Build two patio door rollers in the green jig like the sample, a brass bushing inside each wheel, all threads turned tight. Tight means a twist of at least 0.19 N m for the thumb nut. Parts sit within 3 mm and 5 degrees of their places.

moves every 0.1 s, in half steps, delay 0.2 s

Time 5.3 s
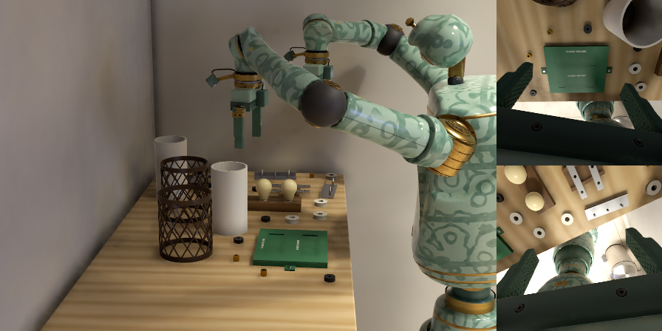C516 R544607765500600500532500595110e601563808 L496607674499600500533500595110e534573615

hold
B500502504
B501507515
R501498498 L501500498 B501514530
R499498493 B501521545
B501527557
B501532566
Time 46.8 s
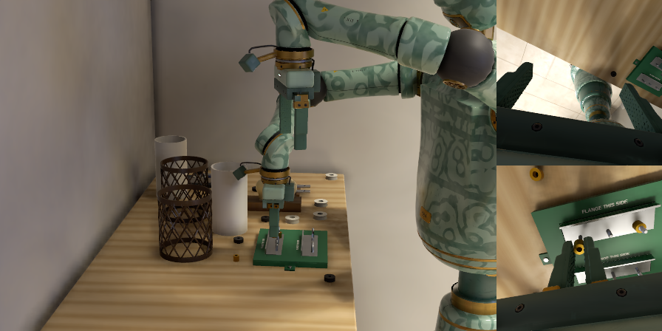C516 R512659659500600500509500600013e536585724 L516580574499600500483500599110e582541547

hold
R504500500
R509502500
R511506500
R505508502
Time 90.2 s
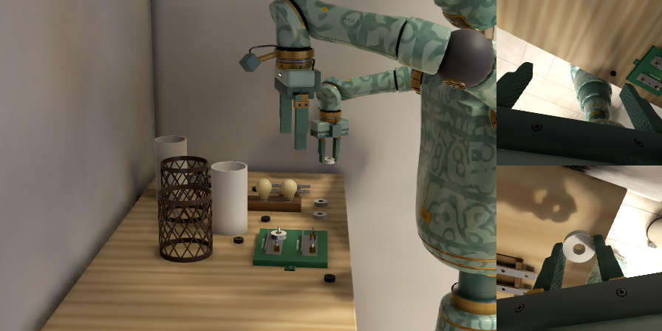C516 R554651803500600501589500546036e626586792 L516580574499600500483500599110e582541547

R428478381497476501500
R431486375497474501500
R435490375500472500500
R438494372500470500500
R442494369497470501500
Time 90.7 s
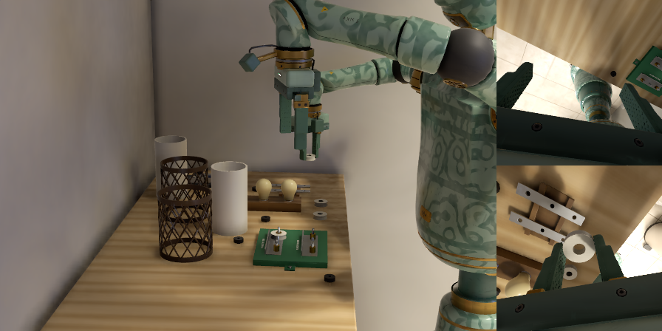C516 R538647775500600501578499562036e607580793 L516580574499600500483500599110e582541547

R447496367497470501500
R450496366497468501500
R454498366497468501500e385468454
R456500362497468501500
R460500364499468502500
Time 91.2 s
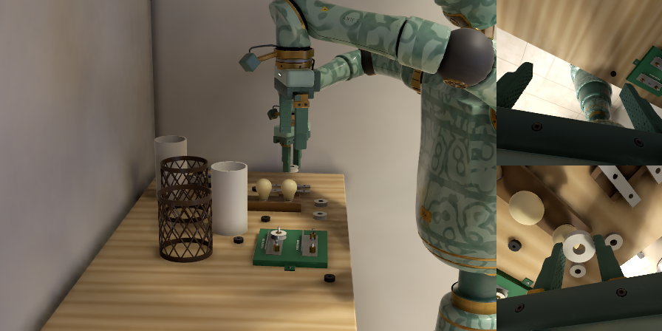C516 R524646741500600500558500581036e578573786 L516580574499600500483500599110e582541547

R463502361500468500500
R467504363498470499500
R470506360497470501500
R475506360497472501500
R479508360499474502500
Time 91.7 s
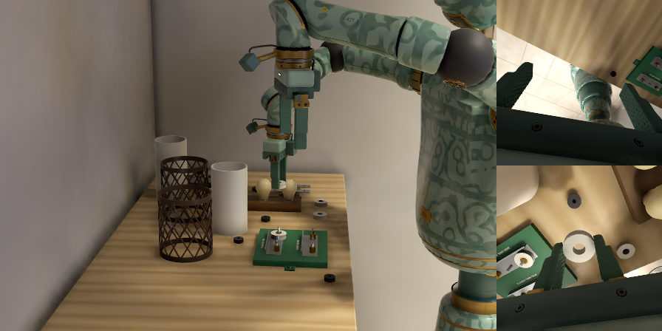C516 R515647706501600501534499594036e552569764 L516580574499600500483500599110e582541547

R484512357499476502500
R490518360497478501500
R491530367497482501500
R492540380499484502500
R494546414499490502500
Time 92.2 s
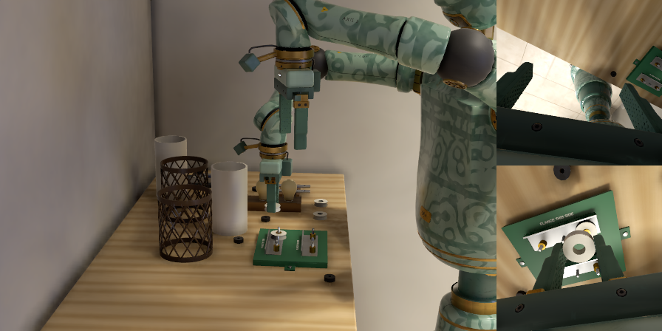C516 R511651671501600501514499599036e537573734 L516580574499600500483500599110e582541547

R497542453
R498528484
hold
hold
hold
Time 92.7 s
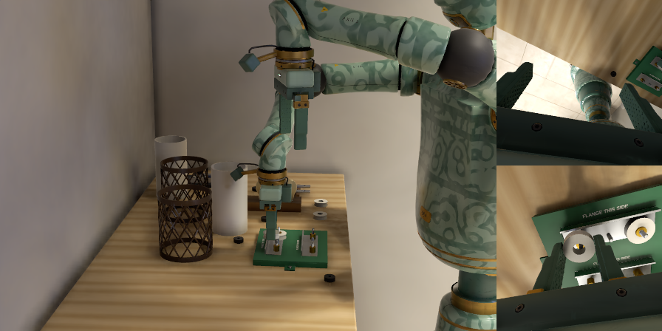C516 R510660659500600500510500600036e535579722 L516580574499600500483500599110e582541547

R512500497
R523504497
R521510498
R509516500
R502518501
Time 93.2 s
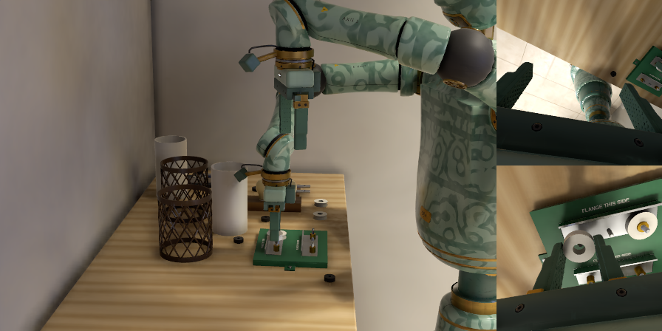C516 R514661658500600500510500600036e535579722 L516580574499600500483500599110e582541547

R500516500
R500512500
R502508501
R502506501
R499506502
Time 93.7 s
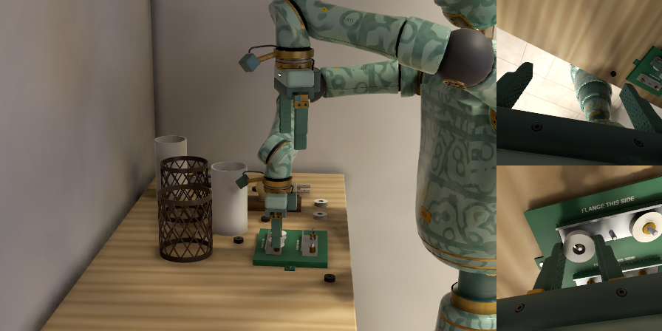C516 R514665658500600500510500600036e535582721 L516580574499600500483500599110e582541547

R499506502
hold
hold
hold
R500502500
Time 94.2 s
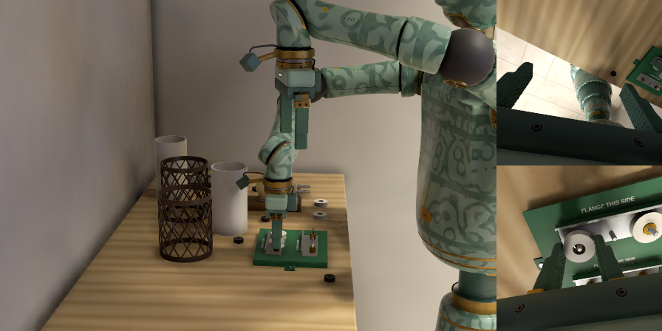C516 R514665658500600500510500600036e535582721 L516580574499600500483500599110e582541547

R500498500
hold
R501496503
R501498503
R502500501
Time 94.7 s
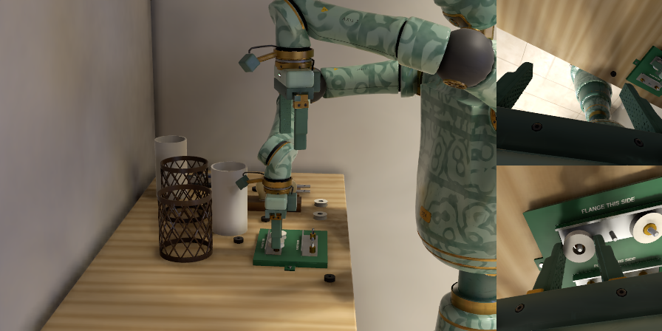C516 R514665658500600500510500600036e535582722 L516580574499600500483500599110e582541547

R500504500
R500506500
hold
hold
R500498500
hold
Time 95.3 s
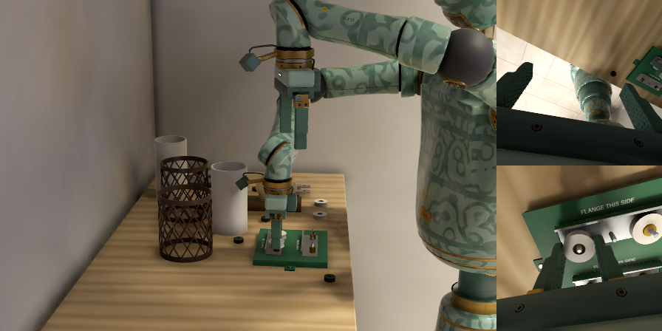C516 R513665658500600500510500600036e535582722 L516580574499600500483500599110e582541547

hold
R502500501
R502500501500500500510
R502500501500500500508
hold
R500492500
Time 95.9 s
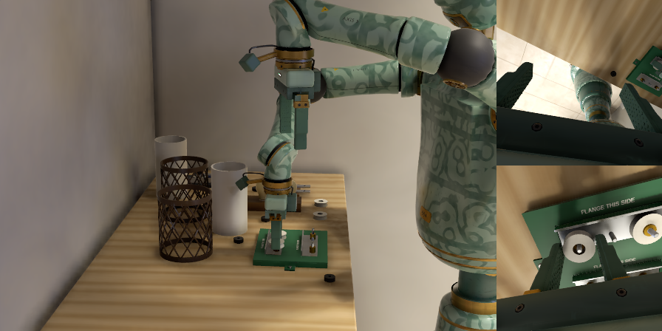C516 R513665658500600500510500600046e535582721 L516580574499600500483500599110e582541547

R500480500
R501480498
R503488499
hold
hold
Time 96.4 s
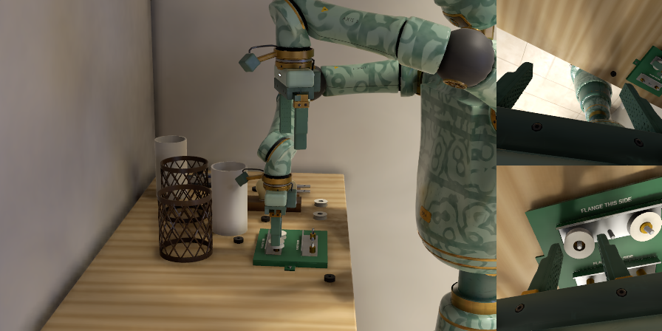C516 R513662658500600500510500600044e535580722 L516580574499600500483500599110e582541547

R500498500500500500475
hold
hold
R502500501
hold
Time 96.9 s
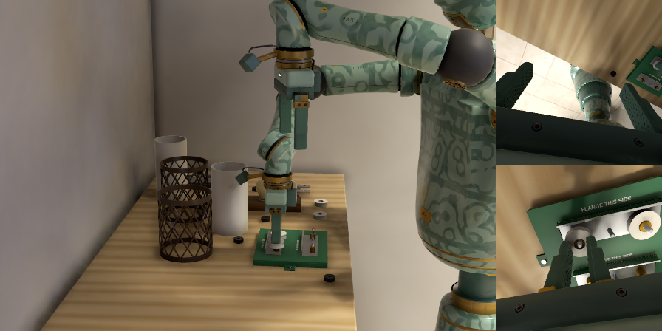C516 R513662658500600500510500600019e535580722 L516580574499600500483500599110e582541547

R502504501
R502510501
R502510501
hold
hold
hold
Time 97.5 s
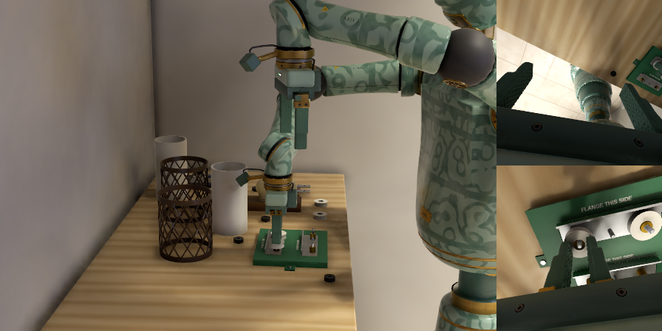C516 R514663658500600500510500600019e535581722 L516580574499600500483500599110e582541547

R500510500503500499500
R502516501504500500500
R502520501503500497500
R501522503498500495500
R501526503495500496500
R501526503494500499500
R501526503495500502500
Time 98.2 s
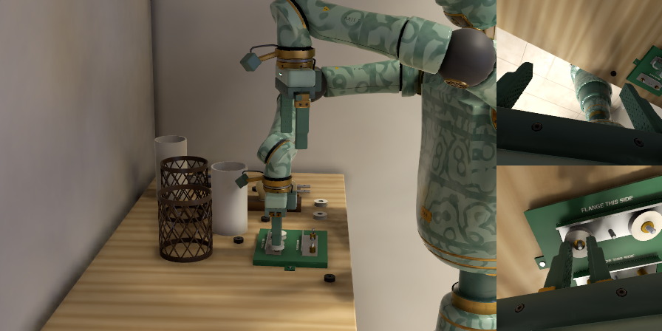C516 R514664658502600500510500600019e535582721 L517580574499600500483500599110e582541547

R501524503498500505500
R501524503501500507500
R501524503507500505500
R501528503508500501500
R501530503506498496500
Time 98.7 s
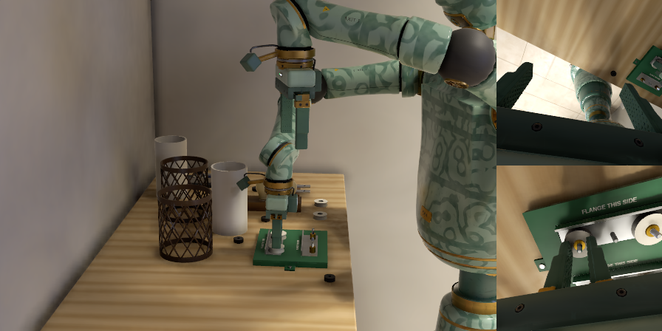C516 R514666658497600498510502599019e535582722 L517580574499600500483500599110e582541547

R501532503503498493500
R501532503502500490500
R501532503500500496500
R501532503497500501500
hold
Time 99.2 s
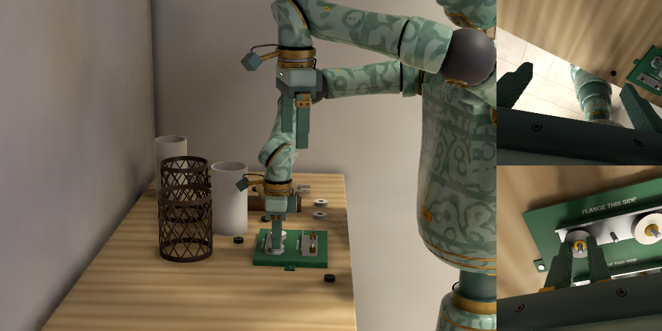C516 R513666658501600500510499600019e535583720 L517580574499600500483500599110e582541547

hold
hold
R499494502
R501484503
R500468504
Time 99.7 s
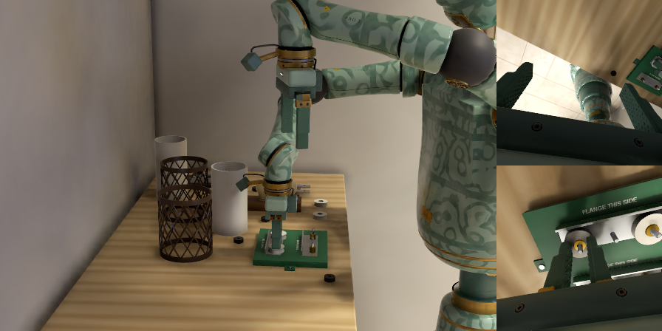C516 R514666658500600500510500600019e535582721 L517580574499600500483500599110e582541547

R511460516499500502537
R528456552
R543464591
R553474617
R558484626501498498500
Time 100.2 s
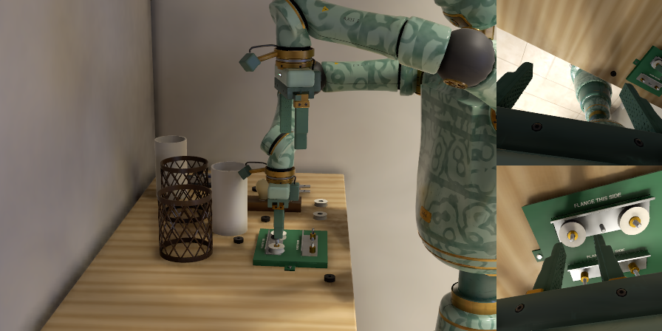C516 R518657668499600500510500600056e537575733 L516580574499600500483500599110e582541547

R560492627
R561498625501498498500
R562504628501498498500
R562510628
R560518623
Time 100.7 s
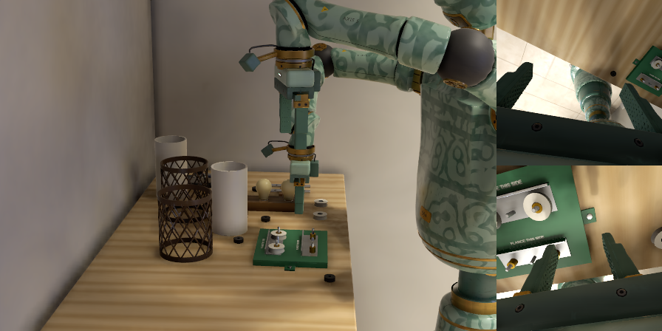C516 R533655701499600499508501600056e552571765 L516580574499600500483500599110e582541547

R554528609503498499500e604530585
R538532578
R521532542
R506520516
hold
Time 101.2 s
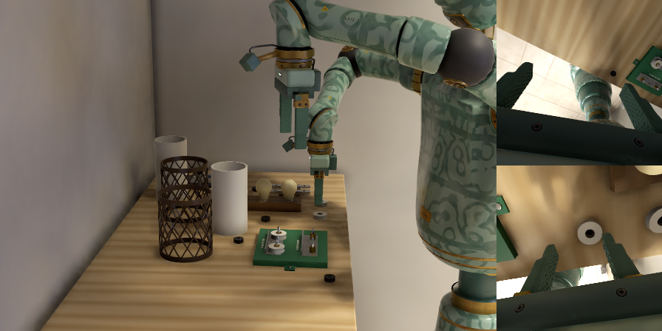C516 R544661723500600500507500600056e573577783 L517580574499600500483500599110e582541547

hold
R500500500
R500504500
R504524502
R505544502
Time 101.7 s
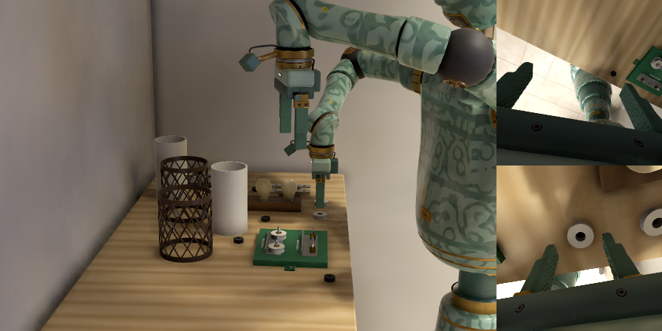C516 R544663724500600500507500600056e573577783 L516580574499600500483500599110e582541547

R505544502
R502532501
R500518500
R500510500500500500472
hold
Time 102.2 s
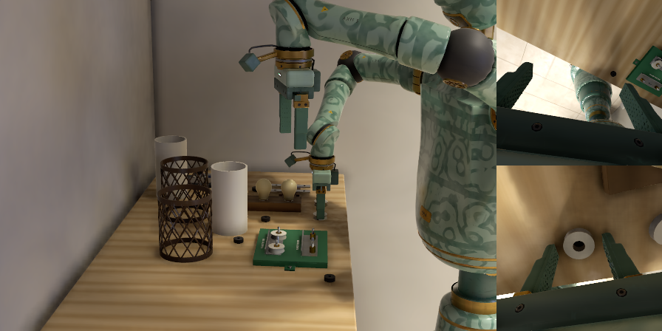C516 R545672724500600500507500600056e571580781 L516580574499600500483500599110e582541547

hold
hold
hold
R501488498
R499474493
R490460463
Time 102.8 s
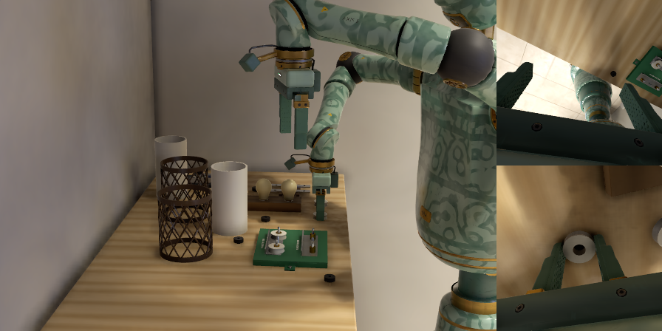C516 R545671724500600500507500600037e571580781 L516580574499600500483500599110e582541547

R483454429500502500500
R475454397500502500500
R472462380e408488416
R469470373500502500500e406488397
R471476373
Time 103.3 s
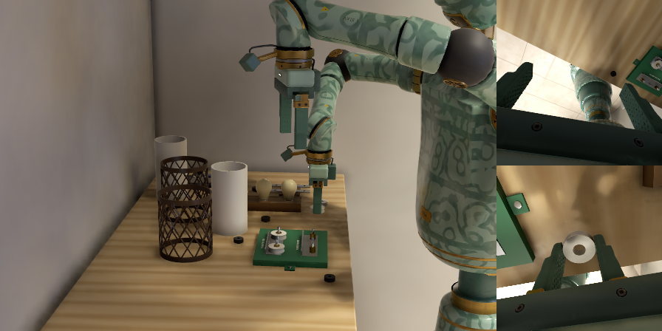C516 R539660702500600501508499600037e556577769 L516580574499600500483500599110e582541547

R472486385497502501500
R478498405
R486510442
R494514473
R498510495
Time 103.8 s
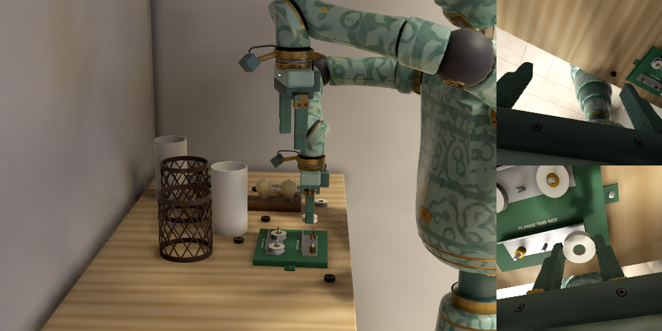C516 R534658679500600501509499600037e541578746 L516580574499600500483500599110e582541547

R500504500
hold
hold
R511502500
R520504500
